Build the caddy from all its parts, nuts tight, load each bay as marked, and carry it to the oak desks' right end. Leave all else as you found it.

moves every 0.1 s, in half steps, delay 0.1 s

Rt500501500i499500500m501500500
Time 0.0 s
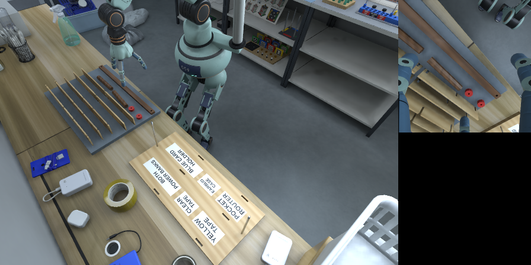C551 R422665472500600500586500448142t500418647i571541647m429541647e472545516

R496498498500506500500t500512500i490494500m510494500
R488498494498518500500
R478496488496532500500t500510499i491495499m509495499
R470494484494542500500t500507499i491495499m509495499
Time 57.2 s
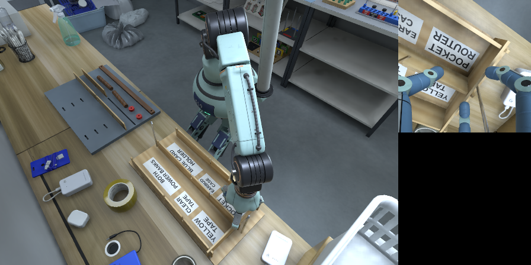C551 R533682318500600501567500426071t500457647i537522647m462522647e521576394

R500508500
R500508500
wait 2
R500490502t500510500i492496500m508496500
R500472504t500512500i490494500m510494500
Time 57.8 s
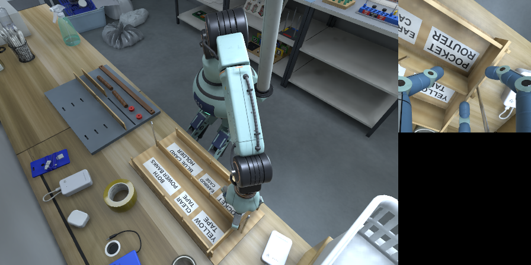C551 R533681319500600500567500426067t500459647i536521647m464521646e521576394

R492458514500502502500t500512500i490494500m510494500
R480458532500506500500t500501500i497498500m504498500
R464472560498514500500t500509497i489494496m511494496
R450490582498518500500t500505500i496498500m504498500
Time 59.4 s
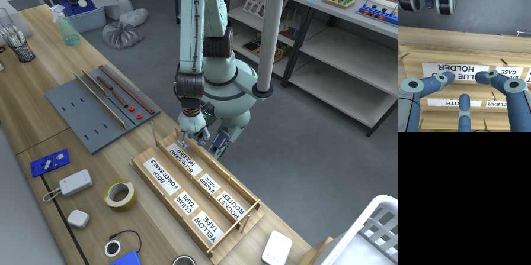C551 R494673385499600495524495403037t500473647i523513646m477513647e504541443

R441500594500520502500
R441500592500520500500
R437500590498520500500
R432500586500520502500
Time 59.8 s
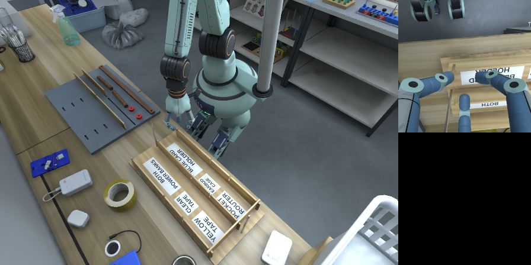C551 R481673405499600493509493401037t500473647i523513646m477513647e505538454

R428498584500522502500
R424500582500522502500
R420500578500520502500
R418500576500520500500
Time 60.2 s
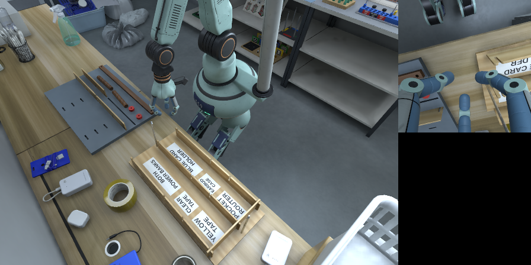C551 R465673423497600492493492401037t500473647i523513646m477513647e505537457

R414500574500520500500
R410500571500520502500
R408500567500520502500
R408500565498520502500
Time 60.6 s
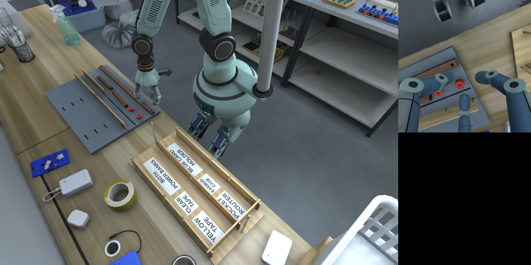C551 R444673441496599491476490403037t500473647i523513646m477513647e497539457

R406500561498520502500
R404500561500522502500
R404500563500522500500
R404500563500520500500
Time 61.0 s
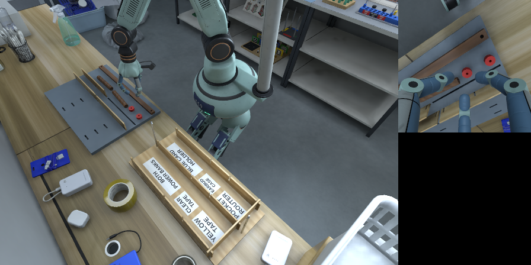C551 R427673452494599490463489408037t500473647i523513646m477513647e485543459

R404502563498520502500
R408502561498520502500
R408500561500520502500
R408498561500520502500
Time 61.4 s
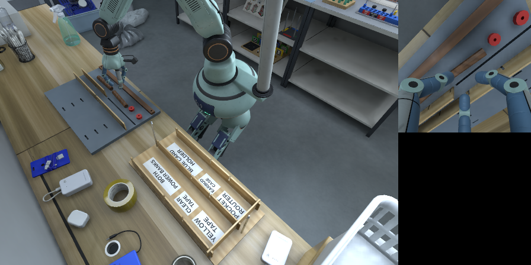C551 R404673468492599490448487415037t500473647i523513646m477513647e471550464

R408500561498520502500
R406500561498520502500
R406500561498520502500
R410502561498520502500
